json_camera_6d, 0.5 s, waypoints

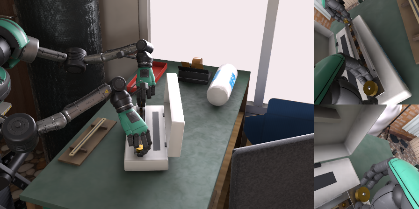R -58 144 1262, 1 86 51, 61 40 -68, 31, tips 15 23 124, 24 69 125, 6 70 125, -10 40 66, -21 39 59. L -63 -14 1532, -1 86 51, -3 -51 86, 31, tips 15 -23 124, 24 -69 125, 7 -71 125, -10 -40 65, -21 -39 60. Base. Camera 847, -1 -86 -50
{"right": {"position": [-0.058, 0.144, 1.262], "rotation": [0.790, -0.319, 0.524, 0.613, 0.401, -0.681], "gripper": 0.031, "thumb": [0.015, 0.023, 0.124], "index": [0.024, 0.069, 0.125], "middle": [0.006, 0.070, 0.125], "ring": [-0.010, 0.040, 0.066], "little": [-0.021, 0.039, 0.059]}, "left": {"position": [-0.063, -0.014, 1.532], "rotation": [-1.000, 0.007, -0.025, -0.025, -0.506, 0.862], "gripper": 0.031, "thumb": [0.015, -0.023, 0.124], "index": [0.024, -0.069, 0.125], "middle": [0.007, -0.071, 0.125], "ring": [-0.010, -0.040, 0.065], "little": [-0.021, -0.039, 0.060]}, "base": [0.000, 0.000, 0.000]}

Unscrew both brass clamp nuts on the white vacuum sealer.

{"right": {"position": [-0.060, 0.144, 1.263], "rotation": [0.963, -0.134, 0.233, 0.269, 0.485, -0.832], "gripper": 0.019, "thumb": [0.015, 0.026, 0.124], "index": [0.024, 0.061, 0.126], "middle": [0.006, 0.060, 0.125], "ring": [-0.010, 0.040, 0.066], "little": [-0.021, 0.039, 0.059]}, "left": {"position": [-0.063, -0.014, 1.532], "rotation": [-0.935, -0.177, 0.306, 0.353, -0.467, 0.811], "gripper": 0.021, "thumb": [0.015, -0.030, 0.124], "index": [0.024, -0.069, 0.125], "middle": [0.007, -0.062, 0.125], "ring": [-0.010, -0.040, 0.065], "little": [-0.021, -0.039, 0.060]}, "base": [0.000, -0.001, 0.000]}
